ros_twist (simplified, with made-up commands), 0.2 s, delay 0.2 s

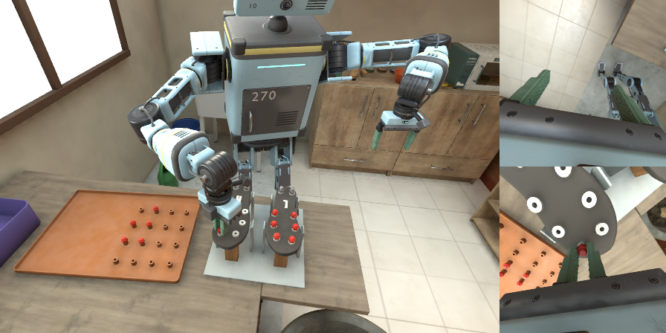R 541 -279 159, -1 -2 -100, 78 63 -2, 16. L 377 330 248, 0 1 -100, -20 -98 0, 100. Base. Camera 1040 -307 768, -77 17 -62, 20 98 1

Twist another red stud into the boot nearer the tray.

right_twist: {linear: {x: 0.002, y: -0.001, z: -0.003}, angular: {x: -0.03, y: -0.02, z: -1.84}}
right_gripper: {position: 0.000}
left_twist: {linear: {x: 0.000, y: 0.000, z: 0.000}, angular: {x: 0.00, y: 0.00, z: 0.00}}
left_gripper: {position: 0.100}
cmd_vel: {linear: {x: 0.000, y: 0.000}, angular: {z: 0.00}}
